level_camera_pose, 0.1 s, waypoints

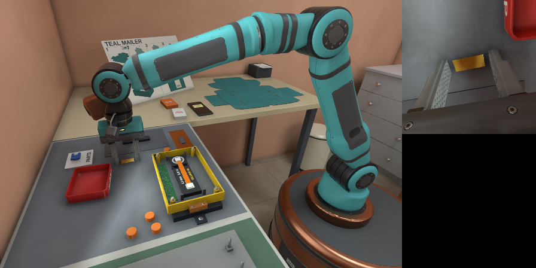R -208 382 526, 1 100 0, -94 1 -34, 48. Base. Camera 395, 1 49 87, 100 -2 0
R448596381501600500406501466048 B500500500

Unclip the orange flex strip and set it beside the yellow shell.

R455586379500600501406500466048 B501500500
